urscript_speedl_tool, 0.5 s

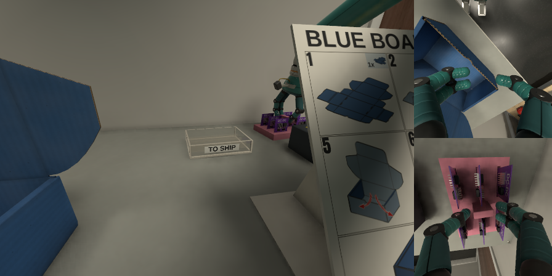R 299 151 601, -5 98 18, -30 -18 94, 45, tips 0 -31 146, 12 30 147, -12 31 147. L -323 72 -13, 0 100 0, -61 0 -79, 40, tips 0 29 130, 12 -28 130, -12 -28 130. Base. Head -51 22. Camera 1068, 0 37 93, 100 0 0

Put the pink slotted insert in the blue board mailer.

speedl(in_tool([0.002, -0.002, 0.003, 0.00, 0.00, 0.00]), a=5) # right
rq_move(177) # right
set_thumb([0.000, 0.010, -0.002]) # right
set_index([0.000, -0.006, -0.001]) # right
set_middle([0.000, -0.008, -0.001]) # right
speedl(in_tool([0.000, 0.000, 0.000, 0.00, 0.00, 0.00]), a=5) # left
rq_move(174) # left
set_thumb([0.000, 0.000, 0.000]) # left
set_index([0.000, 0.000, 0.000]) # left
set_middle([0.000, 0.000, 0.000]) # left
set_base([0.000, 0.000, 0.000])
set_head([0.00, 0.00])
